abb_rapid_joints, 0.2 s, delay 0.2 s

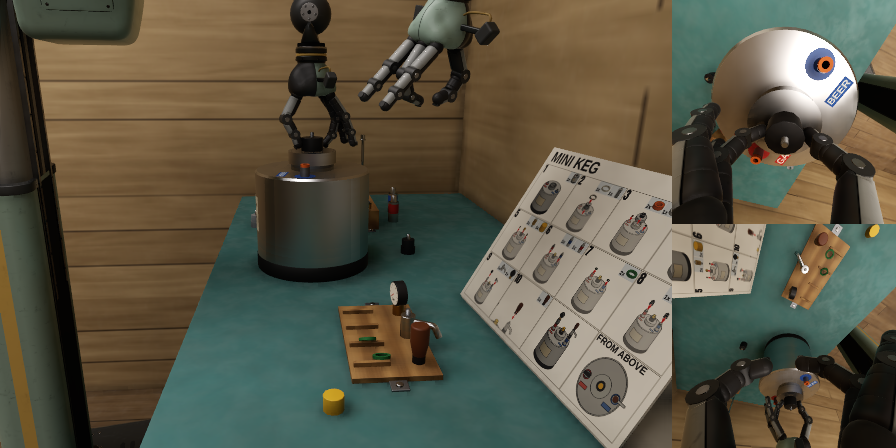R joints 113 51 -120 95 -72 25 -66, 534 -301 340, -8 20 -98, -94 -33 1, 23, tips 0 -21 129, 23 102 129, 0 19 131, -23 103 129. L joints 119 -3 -133 110 -40 13 -157, 430 -7 257, 0 0 -100, -100 -9 0, 39, tips 0 30 145, 23 -78 145, 0 -27 147, -23 -78 145. Torso joints 826. Base. Camera 177 -1038 388, 27 92 -28, 96 -28 0
T_ROB_R: MoveAbsJ [113.1,50.8,-120.2,95.0,-71.8,24.8,-65.9], vmax, fine, tool0;
T_ROB_R: g_MoveTo 22.7;
T_ROB_R: Set_thumb [0.0,-21.1,129.3];
T_ROB_R: Set_index [23.0,102.3,129.5];
T_ROB_R: Set_middle [0.0,19.3,131.1];
T_ROB_R: Set_ring [-23.0,102.7,129.2];
T_ROB_L: MoveAbsJ [118.8,-2.8,-133.2,110.1,-40.0,13.5,-157.0], vmax, fine, tool0;
T_ROB_L: g_MoveTo 38.8;
T_ROB_L: Set_thumb [0.0,29.9,144.6];
T_ROB_L: Set_index [23.0,-77.9,145.1];
T_ROB_L: Set_middle [0.0,-26.6,146.6];
T_ROB_L: Set_ring [-23.0,-77.8,144.8];
Set_torso [825.7];
Set_base [0.0,0.0,0.0];

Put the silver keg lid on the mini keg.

T_ROB_R: MoveAbsJ [113.1,50.8,-120.2,95.1,-71.8,24.8,-65.8], vmax, fine, tool0;
T_ROB_R: Set_thumb [0.0,-21.3,129.4];
T_ROB_R: Set_index [23.0,102.6,129.6];
T_ROB_R: Set_middle [0.0,19.7,131.0];
T_ROB_R: Set_ring [-23.0,102.1,130.1];
T_ROB_L: MoveAbsJ [118.6,-2.9,-133.3,110.0,-40.0,13.2,-156.9], vmax, fine, tool0;
T_ROB_L: g_MoveTo 47.4;
T_ROB_L: Set_thumb [0.0,34.5,144.6];
T_ROB_L: Set_index [23.0,-79.1,145.1];
T_ROB_L: Set_middle [0.0,-30.9,146.5];
T_ROB_L: Set_ring [-23.0,-77.6,144.9];
